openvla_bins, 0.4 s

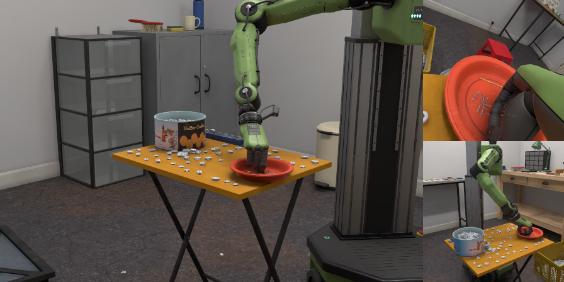R 130 90 1491, 1 98 18, 9 17 -98, 0, tips 17 39 106, 19 52 108, 6 44 68, -10 41 60. Base. Camera 444, 1 -97 -24

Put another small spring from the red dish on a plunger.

128 96 120 128 128 128 0 128 129 128 128 128 128 128 128 128 128 128 127 128 128 128
